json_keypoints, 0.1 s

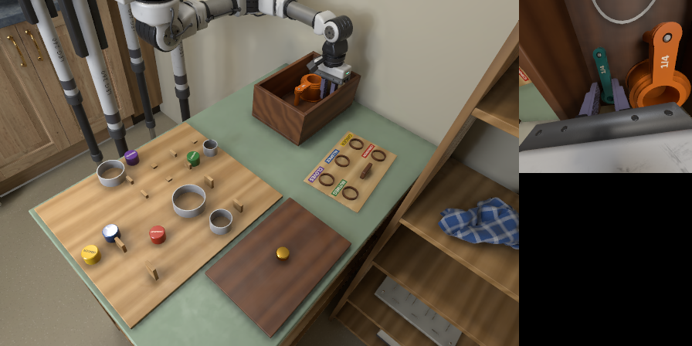R 670 309 65, 10 -1 -99, -99 8 -10, 23. Base. Camera 1053 -613 770, -37 54 -76, 78 62 7
{"arm": {"points": [658.1, 309.6, 184.4, 691.6, 307.3, 67.2, 648.7, 310.6, 62.8]}, "base": [0.0, 0.0, 0.000]}

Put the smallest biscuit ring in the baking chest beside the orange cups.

{"arm": {"points": [651.1, 289.1, 217.0, 684.6, 286.9, 99.8, 641.7, 290.1, 95.5]}}
